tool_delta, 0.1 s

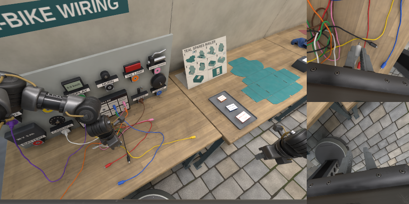R 489 643 195, -1 100 10, 99 0 10, 28. L -180 686 279, 16 98 8, 56 -3 -83, 13. Base. Head 0 52. Camera 1596, 0 78 62, 100 0 0

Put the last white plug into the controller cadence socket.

R500500500 L505484482508499461487
